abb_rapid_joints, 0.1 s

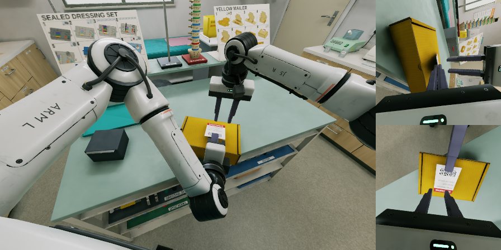R joints 89 9 -82 65 -99 94 57, 566 -33 137, 10 -1 -100, 3 100 -1, 40. L joints 99 -7 -130 118 -155 101 50, 483 -11 114, 94 -2 -33, 33 -1 94, 0. Torso joints 336. Base. Camera 149 18 507, 68 15 -72, 21 -98 0
T_ROB_R: MoveAbsJ [89.4,8.5,-82.1,65.1,-98.8,94.2,57.3], vmax, fine, tool0;
T_ROB_R: g_MoveTo 40.0;
T_ROB_L: MoveAbsJ [99.1,-6.5,-129.8,117.7,-154.9,100.9,49.8], vmax, fine, tool0;
T_ROB_L: g_MoveTo 0.0;
Set_torso [336.3];
Set_base [0.0,0.0,0.0];

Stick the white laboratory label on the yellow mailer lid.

T_ROB_R: MoveAbsJ [87.5,5.6,-83.3,62.6,-100.3,91.7,57.9], vmax, fine, tool0;
T_ROB_L: MoveAbsJ [96.0,-10.8,-134.8,115.2,-158.1,105.5,54.3], vmax, fine, tool0;
Set_torso [334.7];
Set_base [-0.1,0.0,0.0];
